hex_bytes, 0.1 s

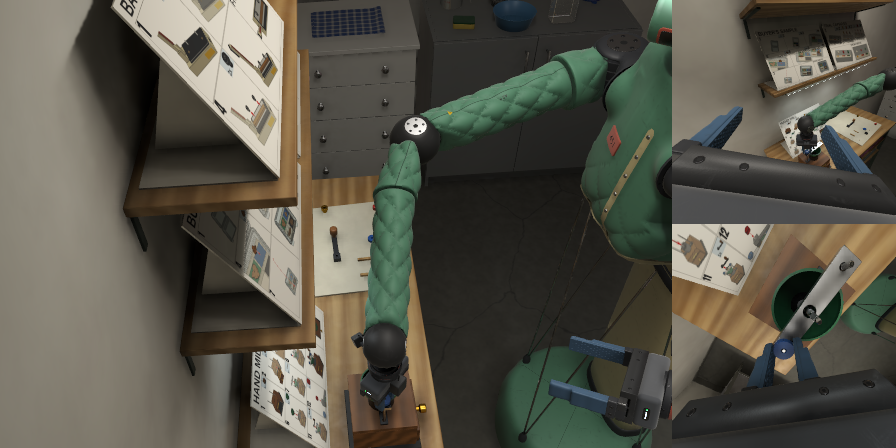R 40 1292 719, 0 100 0, 63 0 78, 26. L 284 812 495, -87 16 47, 49 35 80, 110. Base. Camera 1495, -4 72 70, 100 5 0

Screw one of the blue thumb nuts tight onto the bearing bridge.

7FA7FF803801800A8DFF6800800800800800800000800800800
